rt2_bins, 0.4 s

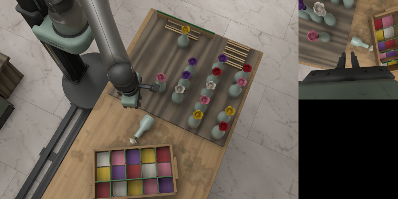R 491 -240 1014, 17 5 -98, 31 -95 0, 16. Base. Camera 665 -517 1946, -14 30 -94, 91 42 0

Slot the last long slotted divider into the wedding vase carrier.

0 112 203 142 126 135 115 218 128 128 128
